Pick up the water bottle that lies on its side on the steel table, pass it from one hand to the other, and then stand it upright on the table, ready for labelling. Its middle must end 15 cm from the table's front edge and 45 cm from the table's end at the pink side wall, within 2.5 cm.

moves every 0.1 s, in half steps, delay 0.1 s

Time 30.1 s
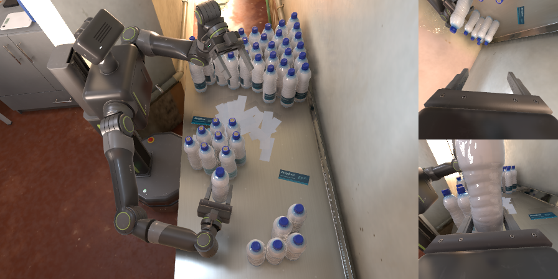C558 R477749347524513596596508474059e396746320 L502675410541550423571535561090e461712481

R460570478499510489500
R472564485498508492500
R481558494497504495500
R487548497499502498500
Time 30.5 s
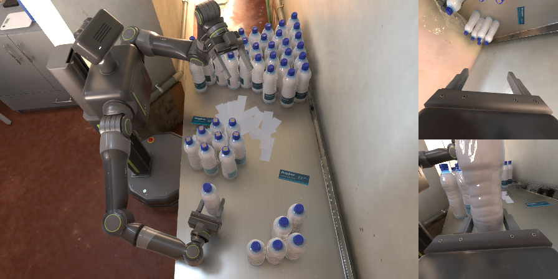C558 R469765342532512594594500467059e384749319 L501675410541550423571535561090e461712481

R491540500500502500500
R492532502
R494526505
R496520506
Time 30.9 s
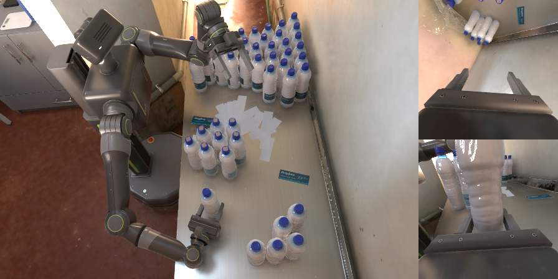C558 R468775342533512593594500466059e383755321 L502675410541550423571535561090e461712481

hold
hold
R499508503
hold
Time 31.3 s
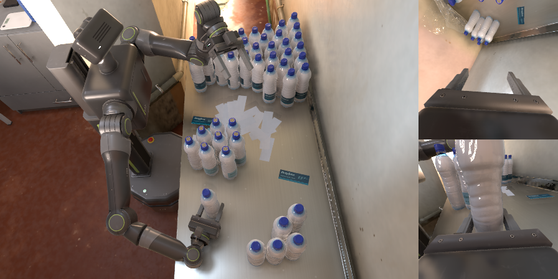C558 R468776342533511594594500466059e384757322 L501675410541550423571535561090e461712481

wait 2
R497508504 L500498500
L504498498
L504500500
L503498501
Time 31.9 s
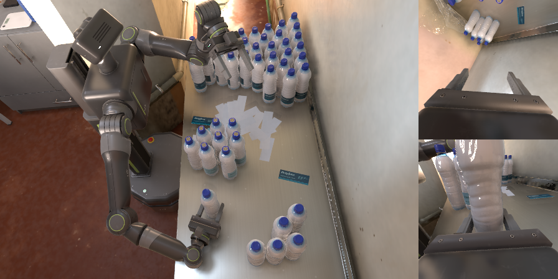C558 R468776342533511594594500467059e384757322 L502675410541550423571535561090e461712481

hold
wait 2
R497508504498500501540
R497508504498500501540
R497508504498500501540
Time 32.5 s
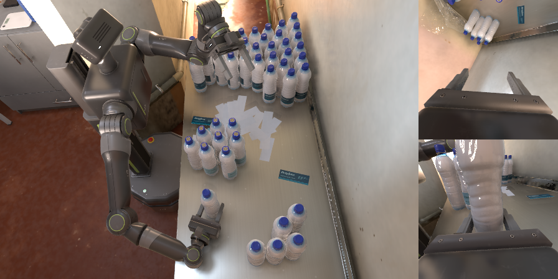C558 R468776342533511594594500467059e384757322 L502675410541550423571535561090e461711481

R499506503498500501539
hold
hold
L496498504
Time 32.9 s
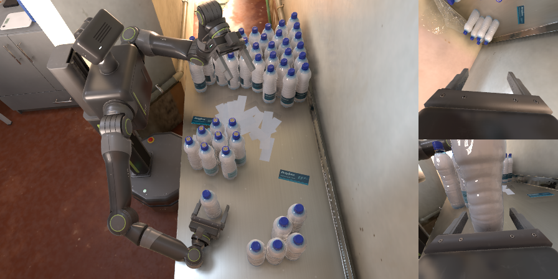C558 R468777342533512594594500467099e384757322 L503675410541550423571535561090e461711481

hold
R494494492
R485490467
R479482446
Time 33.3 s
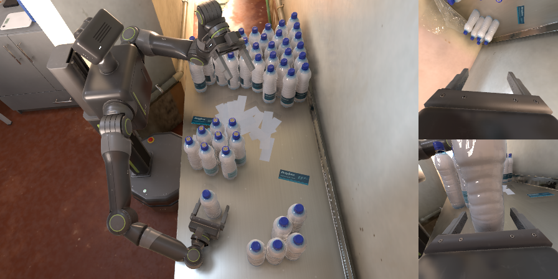C558 R467777340533512594594500467100e384756321 L503675410541550423571535561090e461711481

R475468438498502501500
R479456441496502500500
R487444448494500501500
R490440458
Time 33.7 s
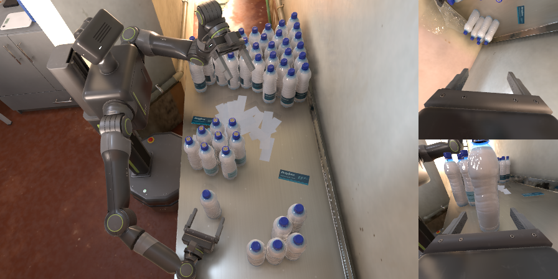C558 R463771328534513593594500466100e385750319 L502675410541550423571535561090e461711481

R480442465504498498500
R477456476505498497500
R487478491504500498500
hold
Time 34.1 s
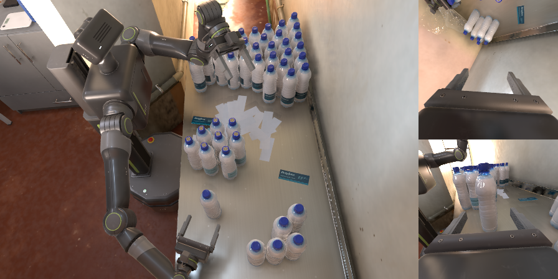C558 R460759319533513593594500466100e387743318 L503675410541550423571535561090e461712481

R497498504
hold
hold
hold
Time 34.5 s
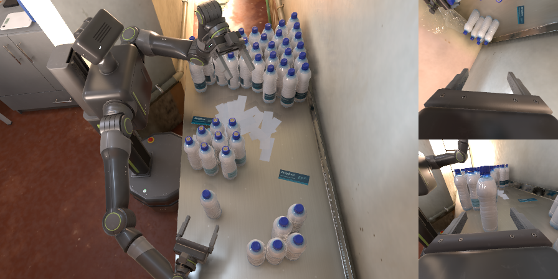C558 R460759319533512593594500466100e387743318 L503675410541550423571535561090e461711481

hold
hold
hold
hold
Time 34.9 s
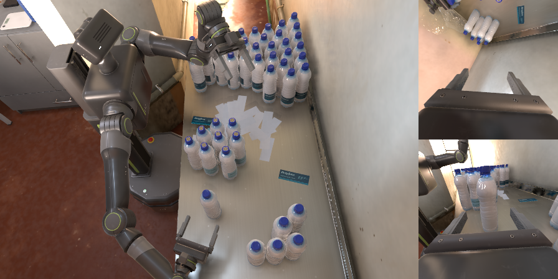C558 R460759319533512593594500466100e387743318 L502675410541550423571535561090e461711481

hold
hold
hold
hold
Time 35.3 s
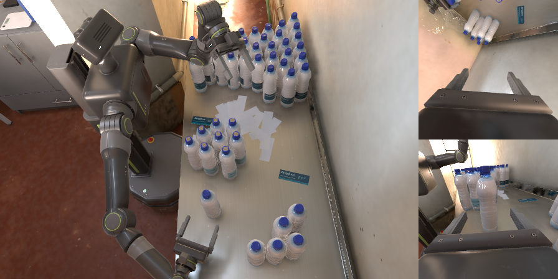C558 R460759319533512593594500466100e387743318 L502675410541550423571535561090e461711481

done
